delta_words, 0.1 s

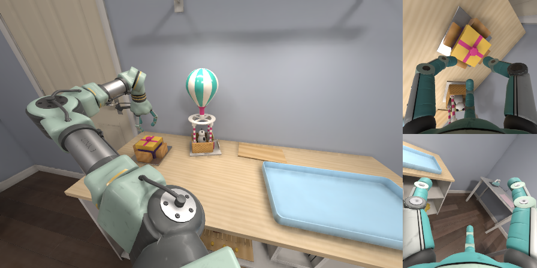R 449 216 -382, 78 12 61, 62 -2 -79, 142, tips 0 -82 147, 71 41 147, -71 41 147. L -293 296 634, -12 96 25, -79 -25 56, 56, tips 0 36 146, 31 -18 147, -31 -18 147. Base. Head 70 29. Camera 516, 0 48 88, 100 0 0

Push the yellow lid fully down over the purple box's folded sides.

R right 0 tipaway 0 L right 8 up 15 near 16 tipaway 3 cw 1 tipleft 2t500500500i500500500m500500500 B500500500
